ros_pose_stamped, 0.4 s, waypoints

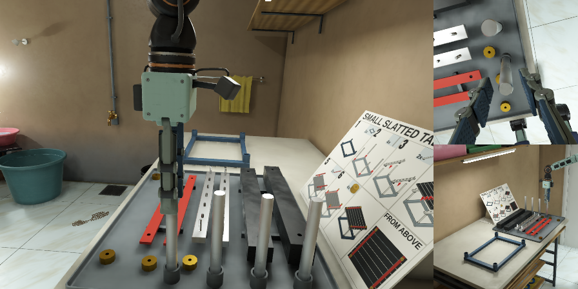R 634 76 170, 0 0 -100, 1 -100 0, 42. Base. Camera 707 -302 362, -2 96 -28, 100 3 5
pose: {position: {x: 0.6337, y: 0.0758, z: 0.1701}, orientation: {x: -1.000, y: -0.005, z: -0.001, w: 0.001}}
gripper: {position: 0.0420}
base: {forward: 0.0000, left: 0.0000, turn_left: 0.000}

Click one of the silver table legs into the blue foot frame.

pose: {position: {x: 0.6336, y: 0.0762, z: 0.1537}, orientation: {x: -1.000, y: -0.005, z: -0.003, w: 0.002}}
